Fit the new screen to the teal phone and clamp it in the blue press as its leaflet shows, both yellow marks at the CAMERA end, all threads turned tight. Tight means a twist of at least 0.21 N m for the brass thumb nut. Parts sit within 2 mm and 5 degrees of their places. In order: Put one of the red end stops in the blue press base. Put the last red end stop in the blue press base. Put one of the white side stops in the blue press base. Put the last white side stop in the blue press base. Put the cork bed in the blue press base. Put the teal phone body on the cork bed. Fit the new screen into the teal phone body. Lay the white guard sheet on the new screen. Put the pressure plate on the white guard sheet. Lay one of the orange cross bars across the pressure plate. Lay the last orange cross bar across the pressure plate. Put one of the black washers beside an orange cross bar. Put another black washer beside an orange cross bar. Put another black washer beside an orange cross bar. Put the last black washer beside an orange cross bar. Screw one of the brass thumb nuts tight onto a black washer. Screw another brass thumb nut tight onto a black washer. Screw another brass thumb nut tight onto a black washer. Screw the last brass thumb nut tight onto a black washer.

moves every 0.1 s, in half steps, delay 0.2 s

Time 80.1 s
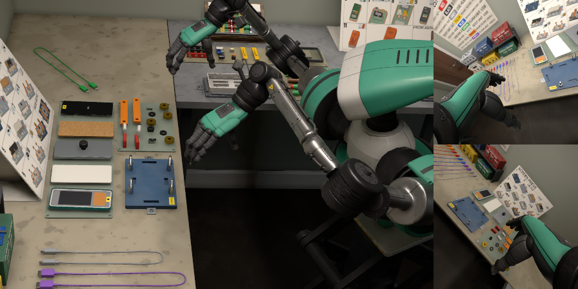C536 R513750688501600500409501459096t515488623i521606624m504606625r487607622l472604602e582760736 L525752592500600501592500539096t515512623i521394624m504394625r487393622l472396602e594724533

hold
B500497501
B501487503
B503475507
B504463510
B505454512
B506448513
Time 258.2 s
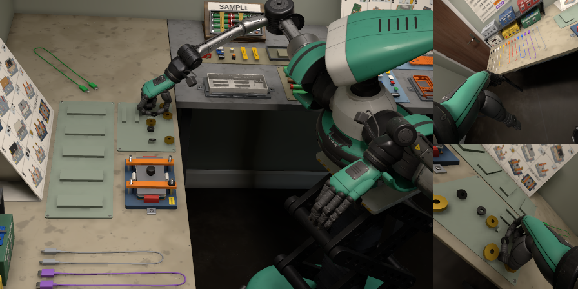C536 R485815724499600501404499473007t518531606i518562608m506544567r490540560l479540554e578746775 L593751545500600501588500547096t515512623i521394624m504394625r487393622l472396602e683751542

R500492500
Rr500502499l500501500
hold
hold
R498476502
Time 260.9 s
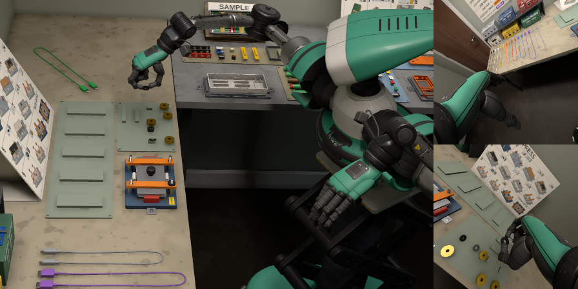C536 R479782705500600500404500471007t518531606i518562608m506545564r490543557l478541552e565751770 L593751545500600500588500547096t515512623i521394624m504394625r487393622l472396602e683751542

R488502421500512500500e432562439
R492500434500514500500e444560439
R496502444500516502500e453556439
R498504454500516502500e464550445
R500504464500512500500e476538457
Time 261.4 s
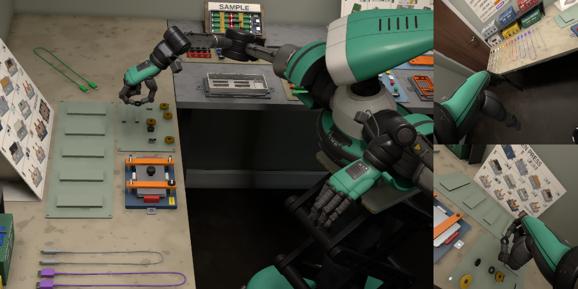C536 R475782685500600500402500481007t518531606i518562608m506545564r490543557l478541552e546765755 L593751545500600500588500547096t515512623i521394624m504394625r487393622l472396602e683750542

R502504475500508500500e484528466
R502502487500506500500e491516481
Re497508492
hold
hold
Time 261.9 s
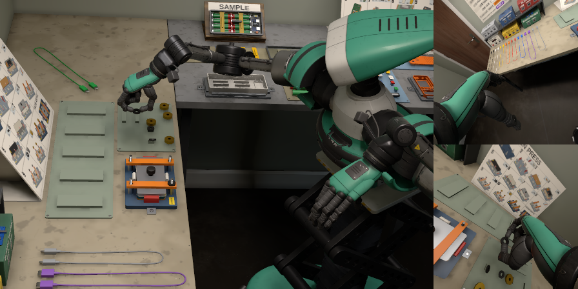C536 R475783678500600500401500490007t518531606i518562608m506545564r490543557l478541552e541774744 L593752545500600500588500547096t515512623i521394624m504394625r487393622l472396602e683751542

hold
R499498474500496500500
R498498443500494500500
R497500413500490500500
R496506399500486502500
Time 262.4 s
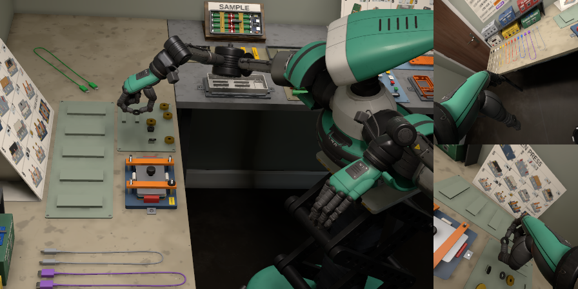C536 R475783675500600500401500488007t518531606i518562608m506545564r490543557l478541552e540774743 L593751545500600500588500547096t515512623i521394624m504394625r487393622l472396602e683751542

R497522401500484502500
R498540419500484502500
R499554447500488500500
R501558471500490500500
R500550488
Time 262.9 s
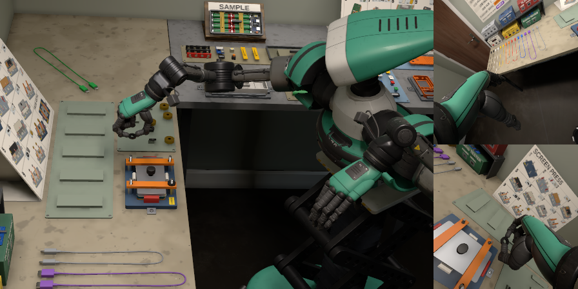C536 R474789652500600500403500476007t518531606i518562608m506545564r490543557l478541552e533778726 L593752545500600500588500547096t515512623i521394624m504394625r487393622l472396602e683751542

R501534496498496502500
R502518500
hold
hold
R500500500
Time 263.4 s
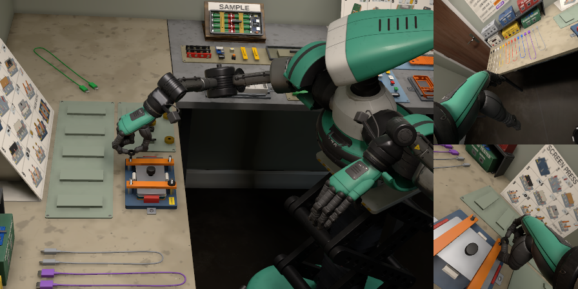C536 R474799649500600500404500472007t518531606i518562608m506545564r490543557l478541552e535783726 L593751545500600500588500547096t515512623i521394624m504394625r487393622l472396602e683751542

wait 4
R498502502497500496500
R497506505493500493500
R497508507490500492500
R499508504491500494500
R500510502
R500510500e501498506
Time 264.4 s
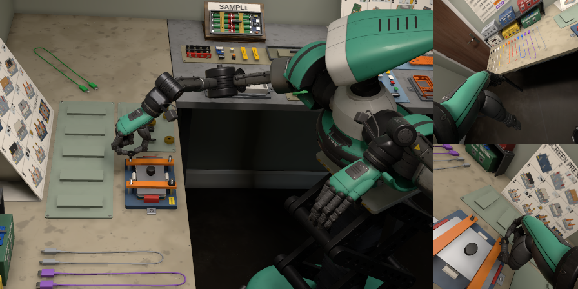C536 R474800650504600496404502472007t518531606i518562608m506545564r490543557l478541552e535783727 L593751545500600501588500547096t515512623i521394624m504394625r487393622l472396602e683751542

R500508500
R500508500
R502512500
R500512500
R500512500
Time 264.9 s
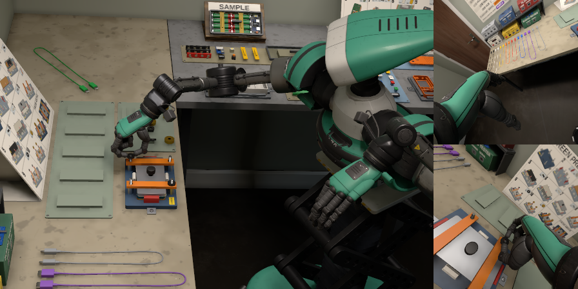C536 R474802650505600494404503472007t518531606i518562608m506545564r490543557l478541552e536784728 L593751545500600501588500547096t515512623i521394624m504394625r487393622l472396602e683751542

R500510500
R502506500
R500504500
hold
hold
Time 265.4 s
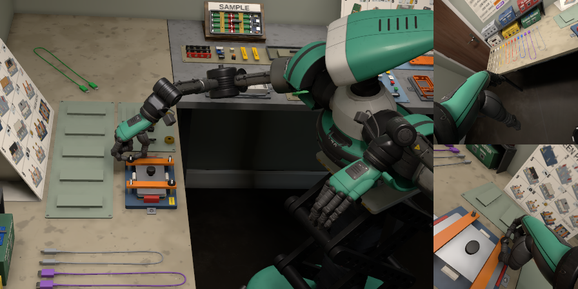C536 R474805650505600494404503472007t518531606i518562608m506545564r490543557l478541552e537785729 L593751545500600500588500547096t515512623i521394624m504394625r487393622l472396602e683751542

hold
Rt499501500i500497499
Rt500499500i500499500
Ri500501500
Rt500498500i500502500
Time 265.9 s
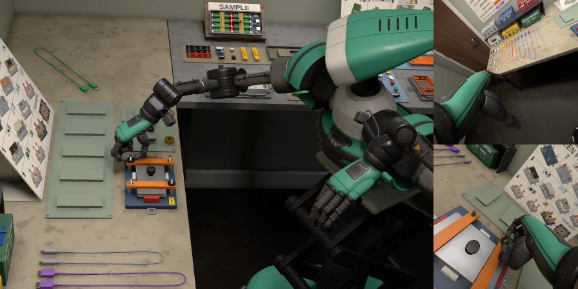C536 R474805650505600494404503472007t517531607i518562608m506545564r490543557l478541552e537785729 L593751545500600500588500547096t515512623i521394624m504394625r487393622l472396602e683751542

Rt500497500i500504500
Rt500497500i499505500m500499504r500499502l500499502
Rm500500506r500497504l501497503
Rm500500506r500498506l501498504
Rm500500506r500499505
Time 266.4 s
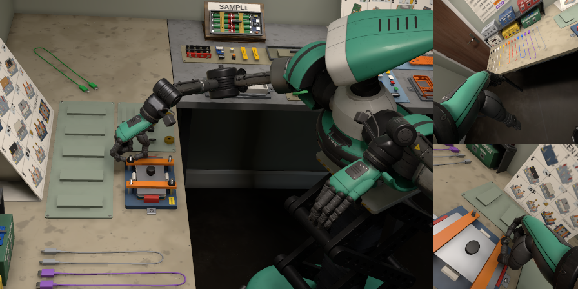C536 R474806650505600494404503472012t517528607i518565608m506544565r490542558l478541553e537785729 L593751545500600500588500547096t515512623i521394624m504394625r487393622l472396602e683751542

Rl500500502
Rr500500502l500500502
Rr500500502
Rl500500502
R502492502
R500478502m500500501
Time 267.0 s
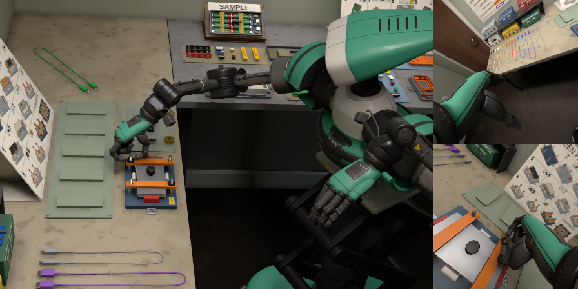C536 R474805650505600494404503472014t517527607i517568608m506544574r490540565l479539558e537785729 L593751545500600500588500547096t515512623i521394624m504394625r487393622l472396602e683751542

R500466500
R500462498
R502470500
hold
R500496500
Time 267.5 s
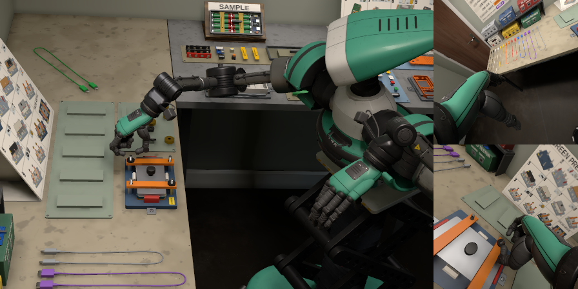C536 R474800650505600494404503472014t517527607i517568608m506544574r490540566l478539559e536783728 L593751545500600500588500547096t515512623i521394624m504394625r487393622l472396602e683751542

hold
R500498500
Rt500499501i500501502
Rt500494509i498508510
Rt500482516i497523516
Rt499470516i498530513
Rt501471508i501524505
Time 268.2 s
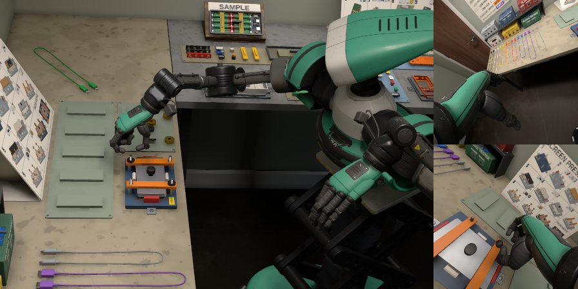C536 R474798650505600494404503472017t517525609i516570612m506544575r490540566l478539559e535782727 L593751545500600500588500547096t515512623i521394624m504394625r487393622l472396602e683751542

Rt498480500
Rt498490497i501506498
Rt498495499
hold
R501494504t499509501i499491501
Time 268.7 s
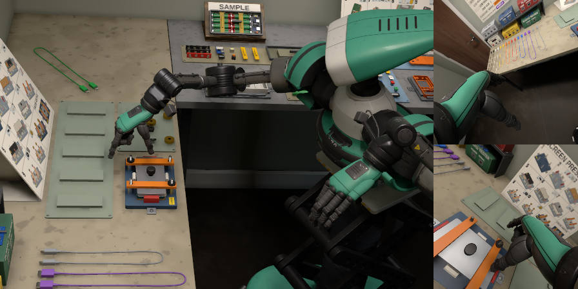C536 R474798650505600494404503472068t516490624i516603625m506544575r490540566l478539559e535782727 L593751545500600500588500547096t515512623i521394624m504394625r487393622l472396602e683751542

R503478516502498500500t500512502i500485502
R509464537502494502500t500514501i500483501
R516468570502486502500i500486500
R521484598502480502500t500505500i500487500
R524494612502476502500i500487500
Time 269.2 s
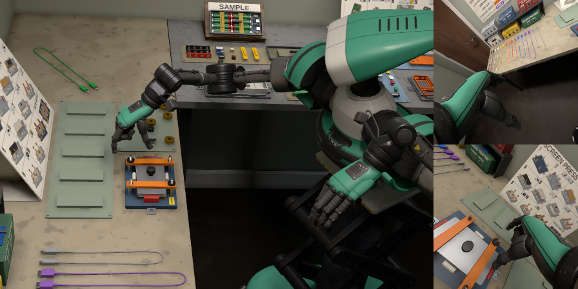C536 R474795652505600495404503471057t515496624i515593625m506544575r490540566l478539559e535781730 L593752545500600501588500547096t515512623i521394624m504394625r487393622l472396602e683751542

R526500613502474502500t500502498i500488500
R526504613502474502500t500508499i500495500
R525508609502474502500t500511500i500496500
R525516597504476499500t500512500i500497500e588338582
R521524582502480500500t500512500e575336546
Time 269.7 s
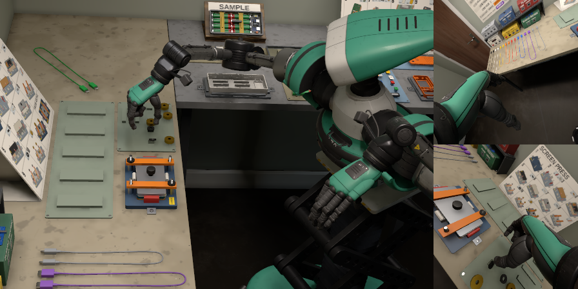C536 R480792677502600498412501453038t515505624i515573625m506544575r490540566l478539559e550771757 L593751545500600501588500547096t515512623i521394624m504394625r487393622l472396602e683751542

R514536567500486502500t500507500i500501500e556392520
R508546547500490502500t500506499i501492498m500500499r500500499e534448508
R505544526500492500500t499500500i500499500m499500500r499500500
R502536514500494500500t500501500i500501500
R501520504t501511498i501492498m500500499r500500499l501500499
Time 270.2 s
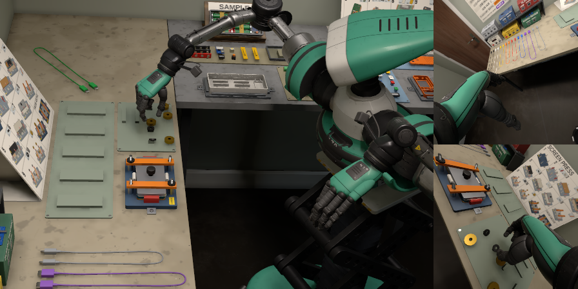C536 R485799698500600500422501437020t515522624i516569625m507544574r490540566l478539559e566741769 L593752545500600501588500547096t515512623i521394624m504394625r487393622l472396602e683751542

Rt500501500i499501500m501500500r500500501l501500500
R502500500t500503500i500499500r501500500
Rt500509498i500493498m500500498r500501498l500500499
Rt500500501i500501500m499500500r500501500l500500501
Rt499496501i499505501r500500501l500500501
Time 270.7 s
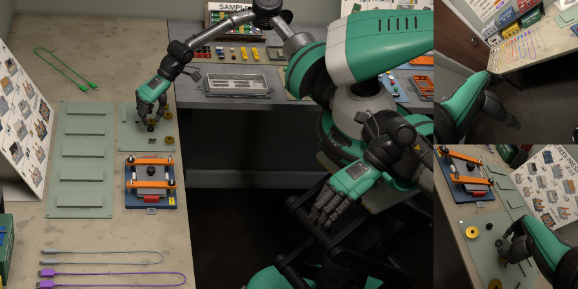C536 R485804700500600500424501435014t515526624i516566624m507544574r490540566l479539559e567740769 L593751545500600500588500547096t515512623i521394624m504394625r487393622l472396602e683751542

hold
Rt500497500m500500501
hold
hold
R500500500
R500502500
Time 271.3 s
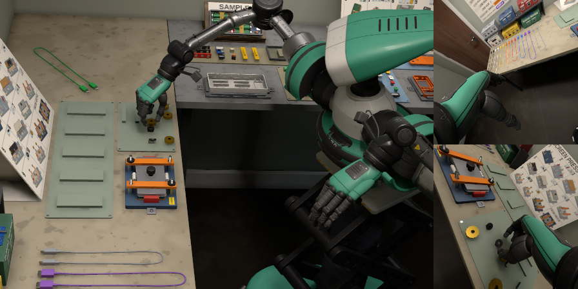C536 R485804700500600500424501435016t515525624i515569625m506544574r490540566l479539560e567740769 L593751545500600500588500547096t515512623i521394624m504394625r487393622l472396602e683751542

R498512498502498500500
R497524496
R499528496
R500524498
R502514498
hold
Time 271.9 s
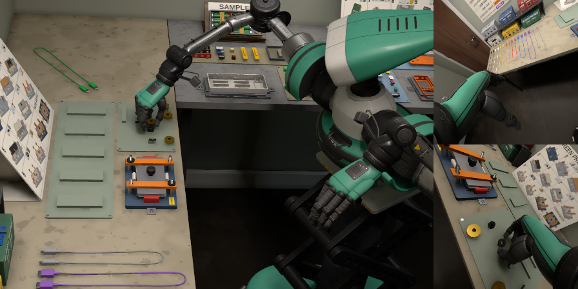C536 R485809700501600501424502435016t515525624i515569625m506544574r490540566l479539560e565742769 L593751545500600500588500547096t515512623i521394624m504394625r487393622l472396602e683751542

hold
hold
Rt500504500i500497500
Rt500509500i500491500
Rt500502500i500499500m500500499
Rt501506499i501494499m500500497r500500497l500500498
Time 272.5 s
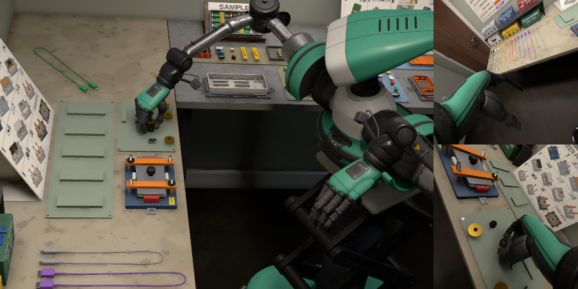C536 R485810699501600501424501435013t515527624i515567625m506544574r490540566l479539560e565743769 L593751545500600500588500547096t515512623i521394624m504394625r487393622l472396602e683751542

Rt500501500i500498500m500499500r499500500l500500499
Rt500505499i500494499m500500499r500500499l500500499
Rt500506499i500494499m500500497r500500497l501500497
Rt500507498i501493498m500500497r500500497
Rm500500497r500500497
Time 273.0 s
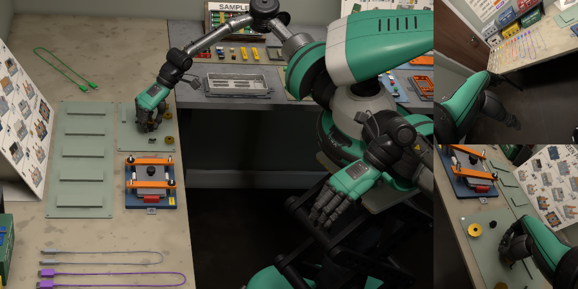C536 R485810700501600501424501435007t515531624i515563625m506543573r490540565l479539559e565743769 L593751545500600500588500547096t515512623i521394624m504394625r487393622l472396602e683751542

Rm500500497r500500497l500500498
Rm500500497l500501498
R500490502m500500497r500501497l500501498
R498470502
R498446500m500500497l500501499
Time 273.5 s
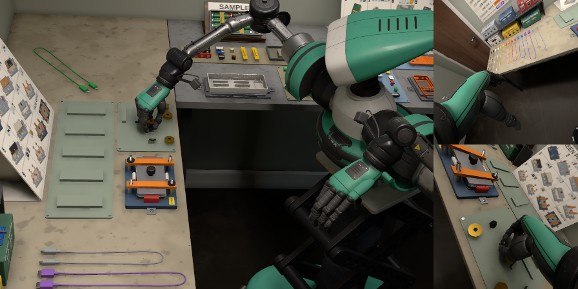C536 R485810700501600501424501435007t515531624i515562625m506544568r490540560l479540554e565743769 L593751545500600500588500547096t515512623i521394624m504394625r487393622l472396602e683751542

R498426500
R500416500t501507499m500501498r500501499l500501499
R498416500
R500426500
R500438500500500498500
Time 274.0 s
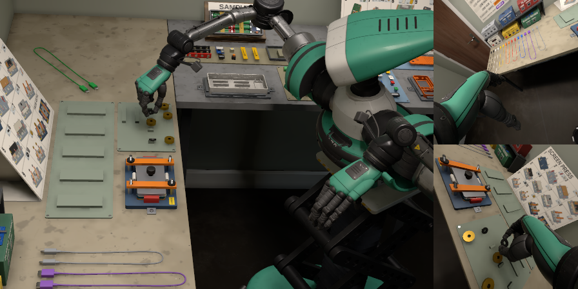C536 R485796700500600501424501435007t515531624i515562625m506544564r490541558l478541553e567740769 L593751545500600500588500547096t515512623i521394624m504394625r487393622l472396602e683751542

R500454500
R498476500
hold
R500500500
hold
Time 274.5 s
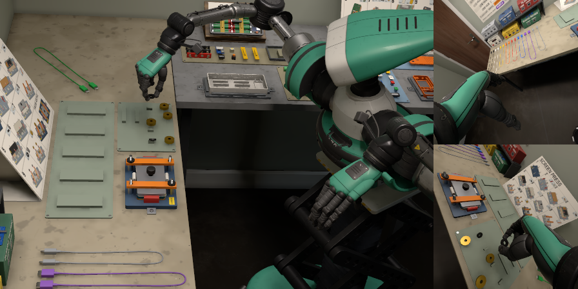C536 R485782700501600501425502434007t515531624i515562625m506545564r490542558l478541552e567741769 L593751545500600500588500547096t515512623i521394624m504394625r487393622l472396602e683751542

hold
R499502496500498500500
R498506490500496500500e487522498
R497510480498494498500e479544498
R494514468498492498500e470558493
R494516456498490498500e460568483
R494514444498488498500e453572474
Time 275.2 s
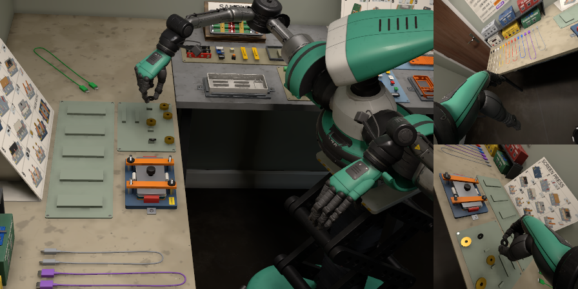C536 R485783698502600501426502433007t515531624i515562625m506545564r490542558l478541552e564745769 L593751545500600500588500547096t515512623i521394624m504394625r487393622l472396602e683751542

R494512432498486498500e446580461
R494502422498486502500e444576449
R500502417500486502500e444572439
R501492416501486504500e445560431
R504490418503486504500e451550429
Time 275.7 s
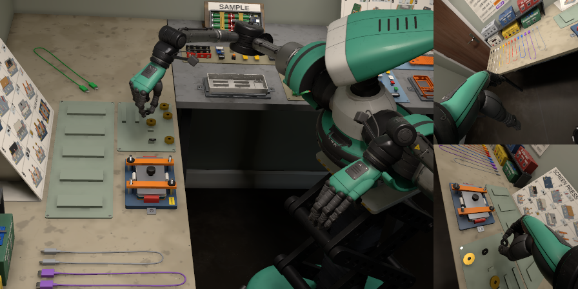C536 R483787683503600499434501425007t515531624i515562625m506545564r490542558l478541552e552764760 L593751545500600500588500547096t515512623i521394624m504394625r487393622l472396602e683751542

R507486426503488504500e458538434
R509484437501490504500e468526443
R508488454500492502500
R503490473
R502496489
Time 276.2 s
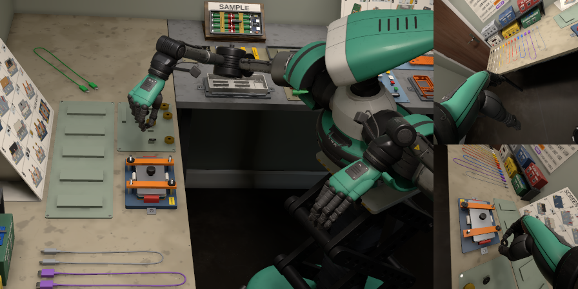C536 R484784664501600500442501418007t515531624i515562625m506545564r490542558l478541552e540776743 L593752545500600501588500547096t515512623i521394624m504394625r487393622l472396602e683751542

hold
hold
R496500476500492502500
R489498449500486502500
R484498424500476500500
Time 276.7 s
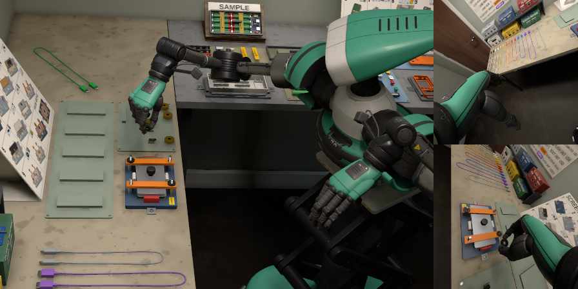C536 R485783660500600500444500417007t515531624i515562625m506545564r490542558l478541552e539777740 L593751545500600500588500547096t515512623i521394624m504394625r487393622l472396602e683751542

R482498410500468500500
R481502406500464500500
R482506410498464502500
R483516418498464502500
R485528426498468502500
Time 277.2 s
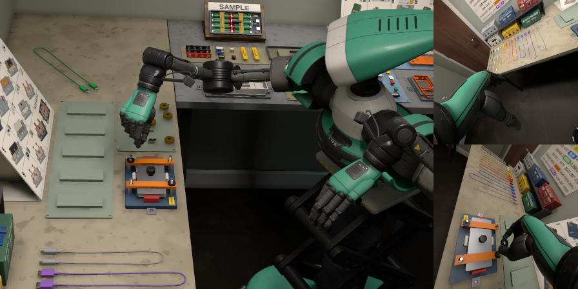C536 R481783642501600500464500407007t515531624i515562625m506545564r490542558l478541552e531777721 L593751545500600500588500547096t515512623i521394624m504394625r487393622l472396602e683751542

R488540445500474502500
R492546467500480502500
R495542485498486500500
R497532494498492500500
R498518500
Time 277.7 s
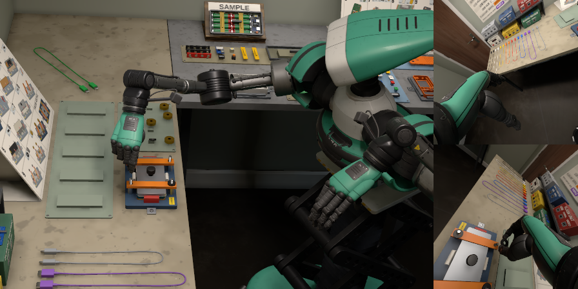C536 R478791625500600500490500401007t515531624i515562625m506545564r490542558l478541552e529776704 L593752545500600500588500547096t515512623i521394624m504394625r487393622l472396602e683751542

hold
hold
hold
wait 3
R502500502
R504504501500500502500
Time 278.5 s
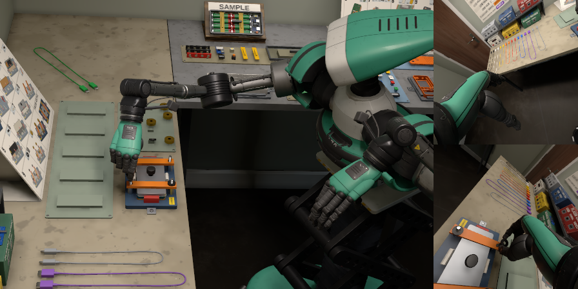C536 R477796624500600499493499400007t515531624i515562625m506545564r490542558l478541552e530777704 L593751545500600500588500547096t515512623i521394624m504394625r487393622l472396602e683751542

R505508503
R505512503500502502500
R503510504
R500510502
R500508500
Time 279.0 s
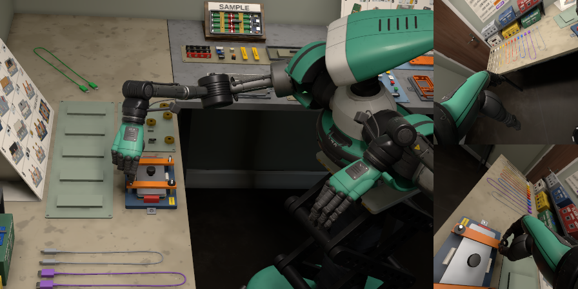C536 R478798625499600499492499400007t515531624i515562625m506545564r490542558l478541552e530779705 L593751545500600501588500547096t515512623i521394624m504394625r487393622l472396602e683751542

R502510500
R502510500
R500512500
R500512500
R500510500
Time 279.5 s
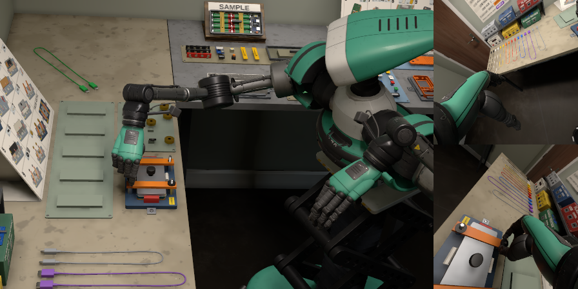C536 R478800625499600499492499400007t515531624i515563625m506545564r490542558l478541552e531780706 L593751545500600500588500547096t515512623i521394624m504394625r487393622l472396602e683751542

R500506500
R500504500
hold
hold
Rt501506498i501495499
Rt500502500i500498500
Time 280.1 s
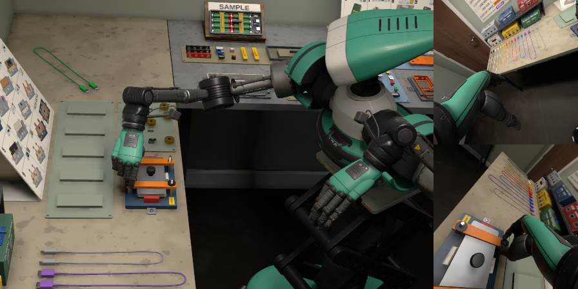C536 R478802625499600499492499400007t515531624i515562625m506545564r490542558l478541552e531781706 L593751545500600500588500547096t515512623i521394624m504394625r487393622l472396602e683751542

Rt500499500i500501500
hold
Rt500498500i500502500
Rt500498500i500502500
Rt500496500i500504500
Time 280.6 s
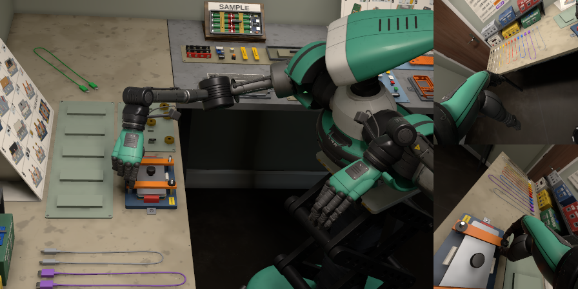C536 R478802625499600499492499400009t515530625i515564625m506545564r490542558l478541552e531781706 L593751545500600500588500547096t515512623i521394624m504394625r487393622l472396602e683751542

Ri500502500
Rt501497500i500502500m500499503r500500502l500500502
Rm500499506r500500504l501498503
Rt500499500m500499507r500499503l500499503
Ri500501500m500498504
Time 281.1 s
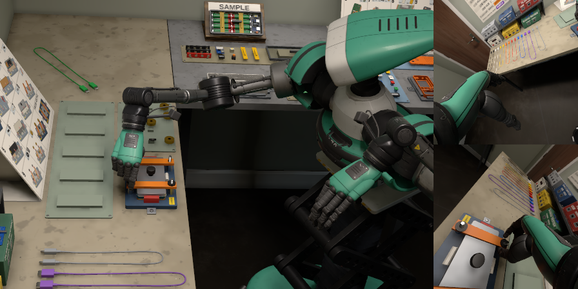C536 R478803625499600499492499400015t515526625i516567625m506544565r490542558l478541553e531781706 L593751545500600500588500547096t515512623i521394624m504394625r487393622l472396602e683751542

Rm500499503r500500502l500500502
Rm500500502r500500502
Rl500500502
R500498500m500501502r500500502l500500502
R500476502
R501452506498502500500r499500502
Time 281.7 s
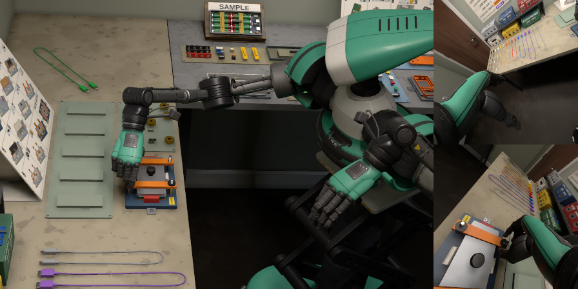C536 R478803625499600499492499400016t515525625i516569625m506543572r490541563l478540557e531781706 L593751545500600500588500547096t515512623i521394624m504394625r487393622l472396602e683751542

R505446530495514497500l501500501
R510462557495528493500r500499501
R509478576492536491500r500499501l501499501
R509490576490538492500
R510498569492538489500
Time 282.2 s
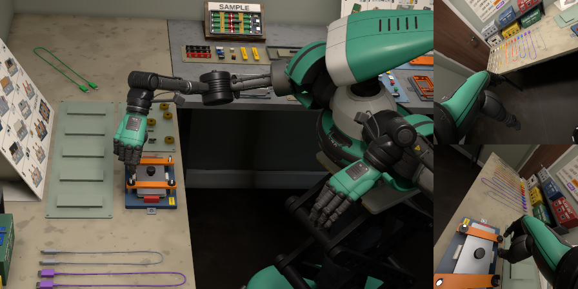C536 R479793632501600497479497402016t515525625i516569625m507543574r490540566l479540559e531780712 L593752545500600501588500547096t515512623i521394624m504394625r487393622l472396602e683751542

R509500563492538489500
R509500561492536489500e527500570
R509500561492536491500
R508500559492538491500
R508500559492538489500
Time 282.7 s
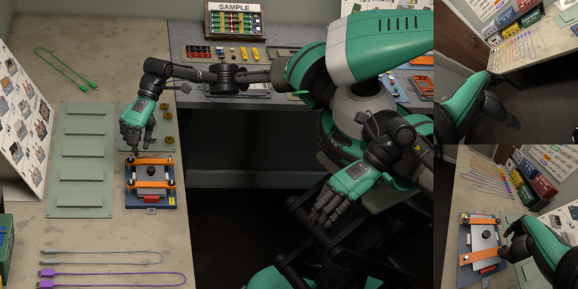C536 R482792649506599488447493415016t515525625i516569625m507543574r490540566l479539560e537783731 L593752545500600501588500547096t515512623i521394624m504394625r487393622l472396602e683751542

R508500557492536489500
R508502559492536491500
R508502559492538491500
R509502561492538489500
R509504563492536489500
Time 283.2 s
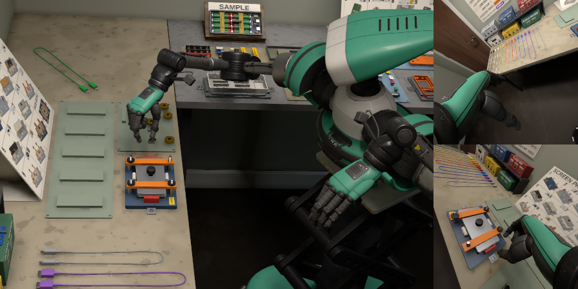C536 R484792664508597479422493438016t515525625i516569625m507543574r490540566l479539560e546781748 L593751545500600501588500547096t515512623i521394624m504394625r487393622l472396602e683751542

R509508563492536491500e548460554
R511514561492536491500e550494540
R511522561492536491500e548540520
R510536557494534491500
R506544548495530493500
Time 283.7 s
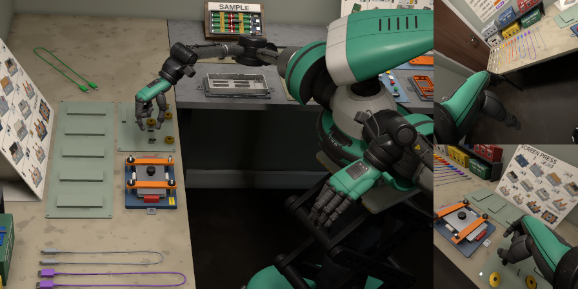C536 R486794679507595469405496468016t515525625i516569625m507543574r490540566l479539560e558773763 L593751545500600501588500547096t515512623i521394624m504394625r487393622l472396602e683751542

R505544530497522494500
R504536513499516494500
R503522504499508496500
hold
hold
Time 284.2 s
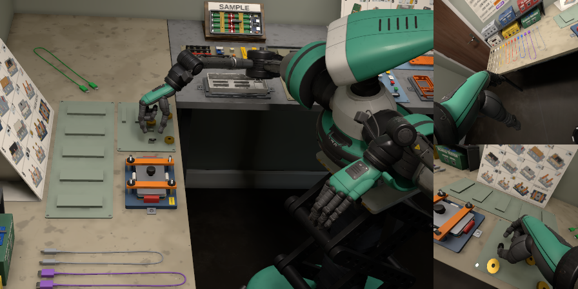C536 R487803687505593464401501489016t515525625i516569625m507543574r490540566l479539560e567785764 L593751545500600501588500547096t515512623i521394624m504394625r487393622l472396602e683751542

hold
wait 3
R500514500502502500500
R500528500
R500534500
R500526500
